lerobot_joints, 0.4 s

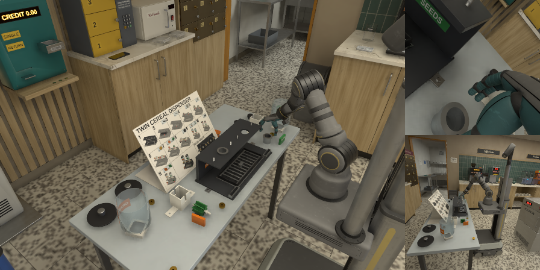R joints 13 35 -40 112 85 46 -110, 420 -264 66, 0 1 -100, 100 1 0, 65, tips 12 0 105, 20 78 106, 5 79 106. Torso joints 476. Base. Camera -21 898 887, 49 -66 -57, -81 -59 -1
{"j1.pos": 12.7, "j2.pos": 35.2, "j3.pos": -40.2, "j4.pos": 111.9, "j5.pos": 84.9, "j6.pos": 45.7, "j7.pos": -110.5, "grip.pos": 81, "thumb_x.pos": 12.2, "thumb_y.pos": 0.5, "thumb_z.pos": 104.5, "index_x.pos": 20.0, "index_y.pos": 78.0, "index_z.pos": 105.7, "middle_x.pos": 5.1, "middle_y.pos": 78.8, "middle_z.pos": 105.6, "t1.pos": 475.6, "forward.pos": 0.0, "left.pos": 0.0, "turn_left.pos": 0.0}

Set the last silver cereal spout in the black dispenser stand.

{"j1.pos": 14.6, "j2.pos": 38.5, "j3.pos": -37.7, "j4.pos": 111.9, "j5.pos": 89.6, "j6.pos": 45.1, "j7.pos": -115.1, "grip.pos": 81, "thumb_x.pos": 12.3, "thumb_y.pos": 0.4, "thumb_z.pos": 104.5, "index_x.pos": 20.0, "index_y.pos": 78.2, "index_z.pos": 105.7, "middle_x.pos": 5.1, "middle_y.pos": 79.0, "middle_z.pos": 105.6, "t1.pos": 475.6, "forward.pos": 0.0, "left.pos": -0.2, "turn_left.pos": 0.0}
